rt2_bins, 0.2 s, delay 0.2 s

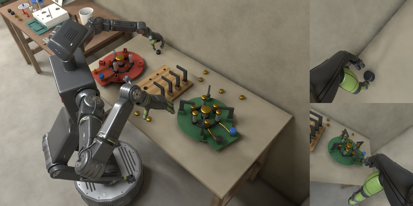R 298 -360 1154, 1 0 -100, 100 -1 1, 96, tips 15 -12 123, 21 106 124, 4 106 125, -13 107 122, -28 104 102. L 626 390 872, 1 0 -100, -100 -6 -1, 38, tips 15 -20 124, 23 -73 126, 7 -74 125, -10 -40 66, -22 -39 59. Base. Camera 36 -1053 2082, 22 61 -76, 91 -41 -6

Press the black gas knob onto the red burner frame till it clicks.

0 128 128 128 128 128 128 0 128 128 128 128 128 128 128 128 128 128 128 128 128 128 128 128 128 118 128 128 128 185 128 125 128 128 130 128 128 130 128 128 128 128 128 128 128 128 128 128
